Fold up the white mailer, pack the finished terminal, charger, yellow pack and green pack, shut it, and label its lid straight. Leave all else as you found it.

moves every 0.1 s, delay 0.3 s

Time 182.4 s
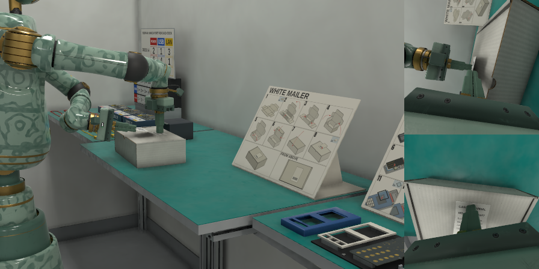C512 R461595710500600500570500428000e447530640 L440588701597517516484598493000e375564763

L499497499
R499502500
hold
L499499502
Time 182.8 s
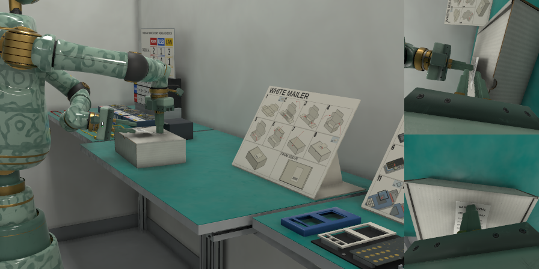C512 R461595710500600500569500428000e447530640 L440587701597517516484598493014e375564763

L494499510500502500500
L488499520499504499500
L485499525499504499500e489485530
L484500527499505500500e488481531
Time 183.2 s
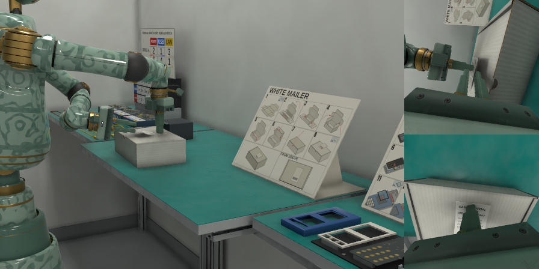C512 R461595710500600500569500428000e447530640 L440587701597517516484598493014e375564763

L483499531499507500500e484474537
R498502499 L481497536498509499500e479467541
R493502497 L480495540499509499500
R486503494 L480492542500508500500e460465541
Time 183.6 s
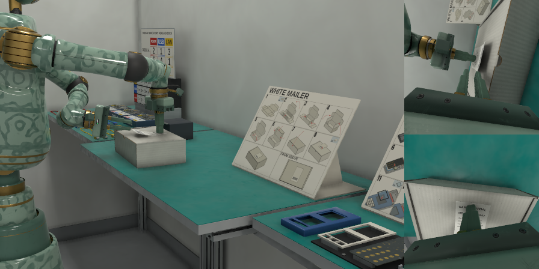C512 R461595710500600500569500428000e447530640 L434587711598516509484598493014e370558775

R481503492 L482487543501505500500e447471538
R480503491500500501500 L484483545502502500500e440475531
R481503491 L487481546503499501500e440477523
R482502491 L490479545504498501500e442478515
